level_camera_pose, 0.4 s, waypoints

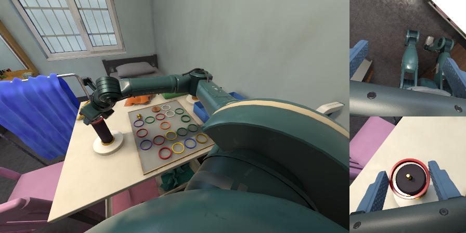R -327 310 359, -66 71 25, 35 0 94, 59. L -391 146 -48, 0 100 0, 65 0 76, 110. Base. Head -50 41. Camera 490, 0 65 76, 100 0 0
R418578340434571525535500594059 L402537238500600500565500576110 B500500500 E500500

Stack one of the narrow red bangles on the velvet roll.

R418593340434571525535500594050
